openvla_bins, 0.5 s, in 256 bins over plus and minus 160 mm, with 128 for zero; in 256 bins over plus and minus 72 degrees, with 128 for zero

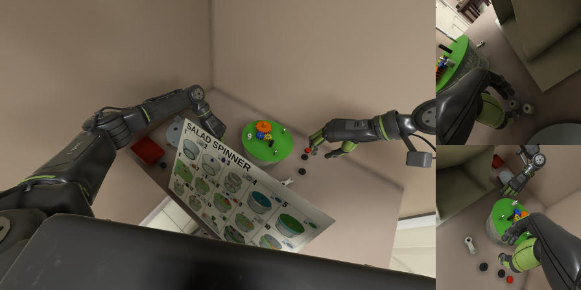R 312 22 479, 0 56 83, -87 -41 27, 21, tips 15 29 125, 24 65 126, 7 65 125, -10 40 66, -21 40 59. L -19 -7 699, 0 55 83, -75 -55 37, 27, tips 15 -26 125, 23 -67 125, 6 -68 125, -10 -40 66, -21 -39 60. Base. Head 9 56. Camera 604, 0 -56 -83

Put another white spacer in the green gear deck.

128 128 128 128 128 128 57 128 128 128 128 128 128 128 128 128 128 128 128 128 128 128 128 131 133 128 128 128 63 128 125 128 128 130 128 128 130 128 128 128 128 128 128 128 128 128 128 128 128
